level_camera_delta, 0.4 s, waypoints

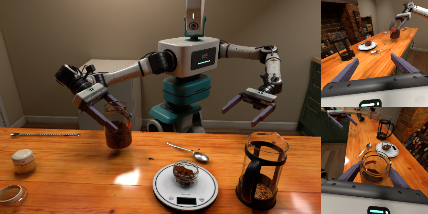R -137 398 728, 77 57 -30, -36 0 -93, 96. L 307 420 816, -75 28 -60, -62 0 78, 124. Camera 524, 0 42 91, 100 0 0

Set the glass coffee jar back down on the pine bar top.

R496530499500501500490 L500500500
